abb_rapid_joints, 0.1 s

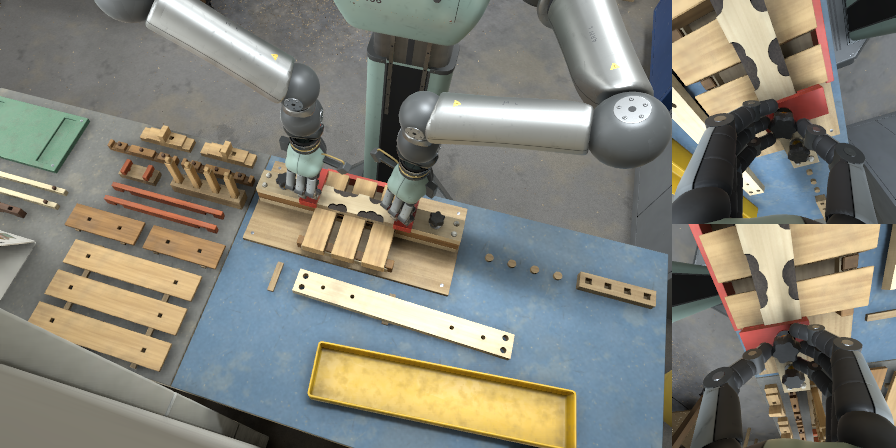R joints 109 24 -127 129 -57 -4 -164, 367 -121 105, -1 0 -100, 99 -12 -1, 28, tips 0 -22 144, 23 15 145, 0 24 147, -23 17 145. L joints 95 26 -110 126 -73 -7 163, 370 94 107, 0 0 -100, -90 44 0, 29, tips 0 23 145, 23 -16 146, 0 -23 147, -23 -16 145. Torso joints 843. Base. Camera 898 126 1064, -42 -15 -90, -29 96 -3
T_ROB_R: MoveAbsJ [108.8,23.7,-127.4,129.3,-56.6,-3.7,-164.5], vmax, fine, tool0;
T_ROB_R: g_MoveTo 28.5;
T_ROB_R: Set_thumb [0.0,-21.9,144.5];
T_ROB_R: Set_index [23.0,15.3,145.4];
T_ROB_R: Set_middle [0.0,24.3,146.7];
T_ROB_R: Set_ring [-23.0,16.5,145.4];
T_ROB_L: MoveAbsJ [94.7,25.7,-109.7,126.3,-73.5,-7.0,163.1], vmax, fine, tool0;
T_ROB_L: g_MoveTo 28.7;
T_ROB_L: Set_thumb [0.0,23.1,145.1];
T_ROB_L: Set_index [23.0,-15.9,145.5];
T_ROB_L: Set_middle [0.0,-23.2,147.2];
T_ROB_L: Set_ring [-23.0,-15.8,145.5];
Set_torso [843.2];
Set_base [0.0,0.0,0.0];

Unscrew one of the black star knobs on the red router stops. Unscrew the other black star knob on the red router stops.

T_ROB_R: MoveAbsJ [108.8,23.8,-127.4,129.2,-56.6,-3.6,-164.3], vmax, fine, tool0;
T_ROB_R: g_MoveTo 13.7;
T_ROB_R: Set_thumb [0.0,-13.7,142.0];
T_ROB_R: Set_index [23.0,15.5,145.5];
T_ROB_R: Set_middle [0.0,16.3,144.6];
T_ROB_L: MoveAbsJ [94.8,25.6,-109.6,126.5,-73.5,-7.0,163.3], vmax, fine, tool0;
T_ROB_L: g_MoveTo 14.0;
T_ROB_L: Set_thumb [0.0,13.8,142.3];
T_ROB_L: Set_index [23.0,-16.2,145.6];
T_ROB_L: Set_middle [0.0,-14.1,144.9];
T_ROB_L: Set_ring [-23.0,-15.2,145.5];
Set_base [0.1,0.0,0.0];
